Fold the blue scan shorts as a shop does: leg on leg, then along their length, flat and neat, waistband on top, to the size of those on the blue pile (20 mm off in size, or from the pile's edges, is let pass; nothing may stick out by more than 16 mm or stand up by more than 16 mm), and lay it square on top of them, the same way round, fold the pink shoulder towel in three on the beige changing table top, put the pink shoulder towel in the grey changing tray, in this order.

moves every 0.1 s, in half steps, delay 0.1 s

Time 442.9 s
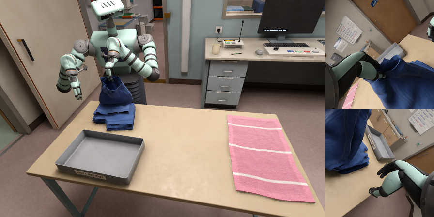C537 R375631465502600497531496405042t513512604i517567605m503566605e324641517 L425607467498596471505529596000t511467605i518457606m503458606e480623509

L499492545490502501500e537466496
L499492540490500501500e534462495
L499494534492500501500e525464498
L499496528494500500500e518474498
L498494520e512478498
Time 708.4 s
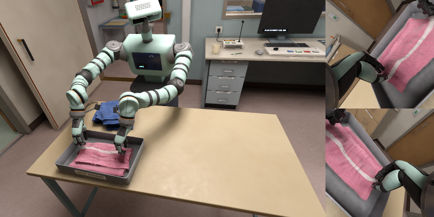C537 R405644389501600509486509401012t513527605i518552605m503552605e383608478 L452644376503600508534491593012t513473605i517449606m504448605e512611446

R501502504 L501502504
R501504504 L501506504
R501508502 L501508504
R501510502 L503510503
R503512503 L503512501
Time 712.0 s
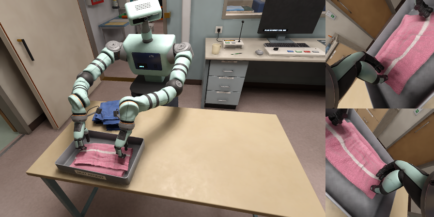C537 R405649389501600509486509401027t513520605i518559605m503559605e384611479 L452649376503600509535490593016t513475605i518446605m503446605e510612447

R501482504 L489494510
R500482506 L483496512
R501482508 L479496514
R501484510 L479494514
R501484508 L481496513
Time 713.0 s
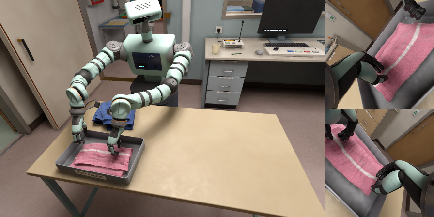C537 R404641391501600509486509401026t513520605i518559605m503559605e381608480 L444648379503600509534490593016t513475605i518446605m503446605e504610448

R500488506 L501512504
R501488508 L503514501
R501490508 L503516503
R502492506 L503516503
R502492506 L503514503
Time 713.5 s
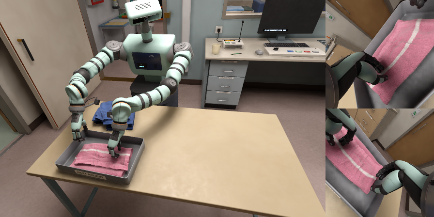C537 R404639392501600509486509401026t513520605i518559605m503559605e380607480 L443652378503600509535490593016t513475605i518446605m503446605e503611449

L504512505
R501494504 L504508505
hold
L502502506m501499500
hold
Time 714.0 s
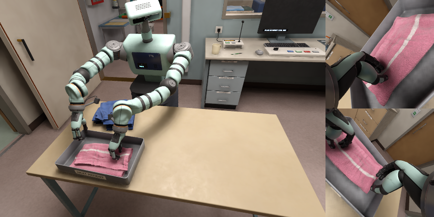C537 R404638393501600509486509401026t513520605i518559605m503559605e380606480 L443655378503600509535491593016t513475605i518446605m503447605e503612449

hold
Lm500499501
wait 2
L503498503t500506500i500494500m500493501
L503494503t499507500i500493500m500492501
L504488505t499507499i500492500m500491501
L504480505t500503500m500493501
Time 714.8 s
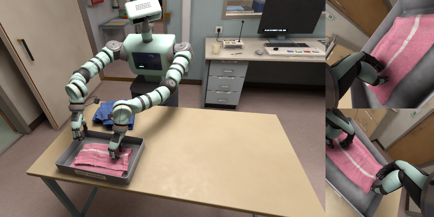C537 R404638393501600509486509401026t513520605i518559605m503559605e380606480 L443655378503600509535490593025t512480605i518442605m504442605e503612449

L504474505499500503500t501500500
L505468507i500501500m500499500
L509464507t500499500i500502500m500503499
L511462507t500499500
L513464508i500502500m500503500
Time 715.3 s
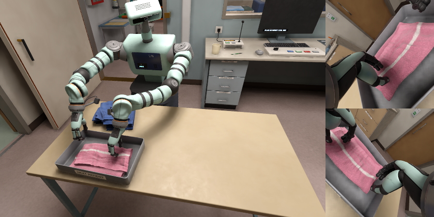C537 R404638393501600509486509401026t513520605i518559605m503559605e380606480 L444647379502600508535491593029t513481604i518440605m504439605e505611448

L518468511i500501500e516492492
L521470512e523496492
L524472513
L521478512
L518484509
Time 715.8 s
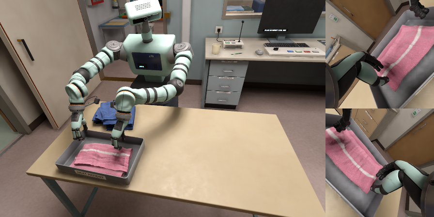C537 R404638393501600509486509401026t513520605i518559605m503559605e380607480 L449640381502600508535492593027t513480604i518441605m504441605e511611446

L511490509
L509492507
L504494505
hold
hold
hold
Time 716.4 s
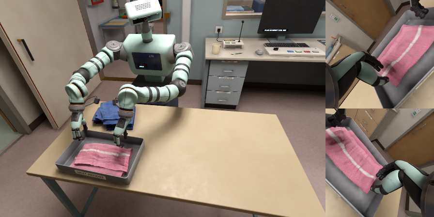C537 R404638393501600509486509401026t513520605i518559605m503559605e380606480 L451638382502600508535491593027t513480604i518441605m504441605e514612446

hold
R502492506t500494500i500506500m500506500 L502490506t500506500i500494500m500494500
R503484508t500489500i500511500m500511500 L503484508t500511500i500488500m500489500
R502474512498500501500t500484500i500516500m500516500 L505476513497498499500t500516500i500484500m500484500
R502466518t500482500i500517500m500518500 L507466519t500518500i500482500m500483500
R505456526498500501500t500481499i500518500m500518500 L507454525498500501500t500519499i500482499m500482499
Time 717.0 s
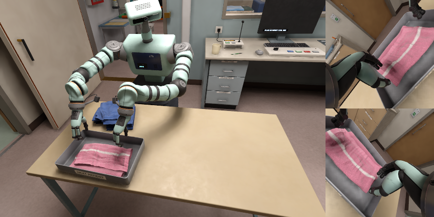C537 R405635394501600508486508401045t513511605i518569605m503569605e378606481 L452636383503600508534492594046t513489605i518431605m504431606e515612445

R507446532498500501500t500484498m500515499 L509446531t500516498i500487499m500485499
R506444536496500501500i500508498 L512444536496500501500i500492499
R506446542m500505500 L513446542
R506450547498500501500 L514450546498500501500
R506456549 L515456548498502501500
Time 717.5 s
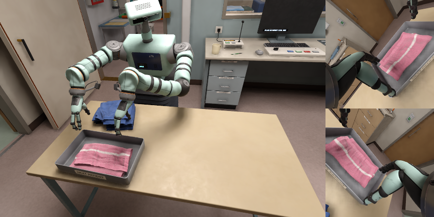C537 R406622402500600505486505401081t512490603i518586605m503589605e372601484 L454622391502600505534495594081t513510603i518411604m504411605e519611444

R507458551499500498500 L515458550
R508458554497500499500 L516460554500502500500
R508460559 L518462557500502500500
R506464561 L518462559500502500500
R508466565500500500500 L519464561500502500500
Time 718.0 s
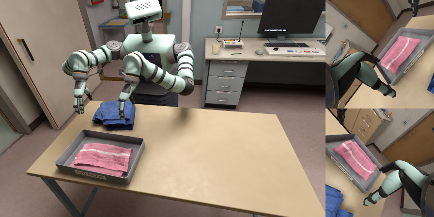C537 R407611416500600502486502401081t512489603i518586605m503590605e364595490 L458611405501600503536497593081t513511603i518411604m504411605e525609443

R508466567 L520468563500502500500
R510468571500500500500 L521470567500502500500
R508474573500500500500 L524472568500502500500
R508478571500500500500 L523478566500502500500
R508482567500500500500 L522484562500502500500e528470501
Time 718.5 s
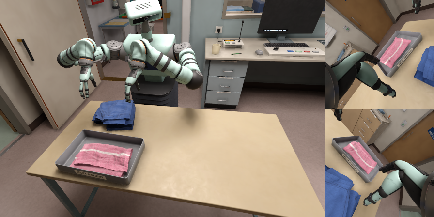C537 R409604435500600501486501401081t512489603i518586605m503590605e356587499 L463603422501600500537500593081t513511603i518411604m504410605e535598442

R507488557 L518488553
R505490545500500500500 L514492542502502499500
R504494530 L508494529
R504496518e497504503 L506496517
R503496509 L503496509501500502500
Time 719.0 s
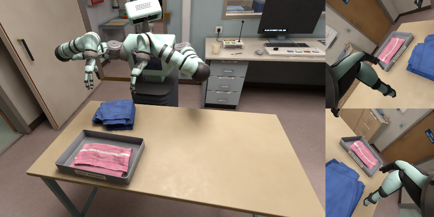C537 R410601448499600499486499401081t512489603i518586605m503590605e352581506 L467601435501600499539500592081t513511603i518411604m504410605e542590442

hold
hold
hold
hold
hold
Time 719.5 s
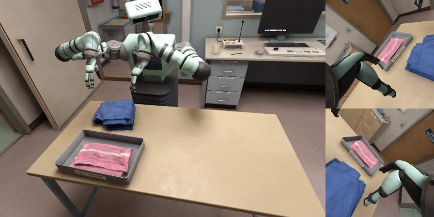C537 R410601449500600500486500401081t512489603i518586605m503590605e352581506 L467601436500600500539500592081t513511603i518411604m504410605e542590443

hold
hold
hold
hold
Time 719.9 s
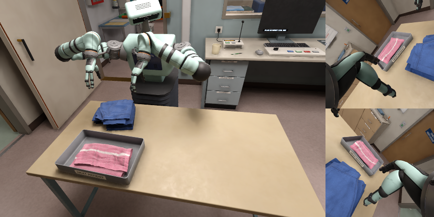C537 R410601449500600500486500401081t512489603i518586605m503590605e352581506 L467601436500600500539500592081t513511603i518411604m504410605e542590443

hold
hold
hold
hold
hold
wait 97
done
